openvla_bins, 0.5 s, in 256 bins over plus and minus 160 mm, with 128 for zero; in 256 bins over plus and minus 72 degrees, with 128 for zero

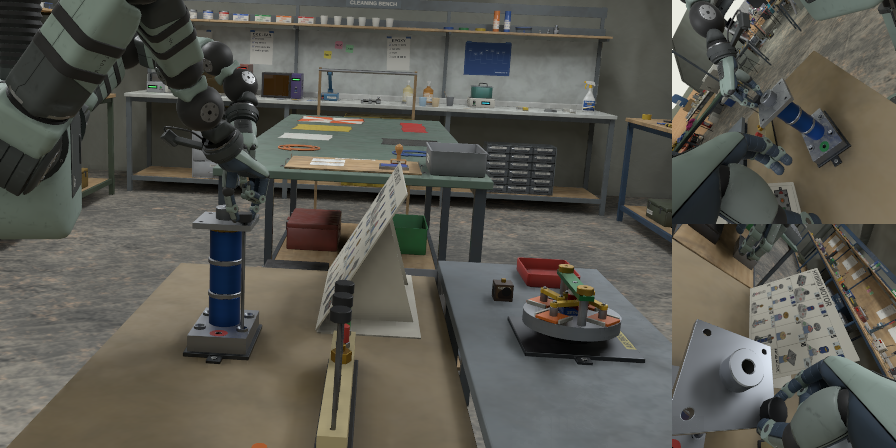R -151 -16 1308, -3 98 19, 69 -12 71, 11, tips 13 23 104, 13 55 105, 5 38 53, -9 36 47. L -192 -87 1557, -4 98 21, -21 -21 95, 52, tips 12 -7 105, 20 -71 105, 5 -71 105, -9 -34 55. Base. Camera 502, 4 -98 -21

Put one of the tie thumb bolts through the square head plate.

128 128 128 124 222 147 0 128 128 128 128 128 128 128 128 128 128 128 128 128 128 129 128 128 128 164 128 128 128 128 128 128 128 128 128 128 128 128 128 128 128
